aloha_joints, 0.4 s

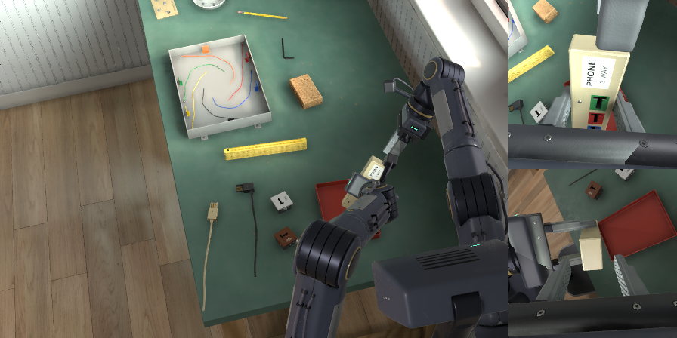R joints -22 58 -41 34 46 111 115, 576 -60 266, -29 50 -81, 87 -21 -44, 55. L joints -56 37 -27 103 -63 25 50, 547 -6 193, 71 -3 -70, -40 -84 -37, 47. Torso joints 471. Camera -395 233 1533, 60 1 -80, -6 -100 -6
[-0.969, 0.639, -0.465, 1.806, -1.098, 0.434, 0.881, 0.43, -0.379, 1.013, -0.716, 0.599, 0.802, 1.939, 2.008, 0.50, 0.471]

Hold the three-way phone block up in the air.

[-0.969, 0.639, -0.465, 1.806, -1.097, 0.435, 0.881, 0.34, -0.463, 0.994, -0.721, 0.807, 0.778, 1.795, 1.941, 0.50, 0.471]
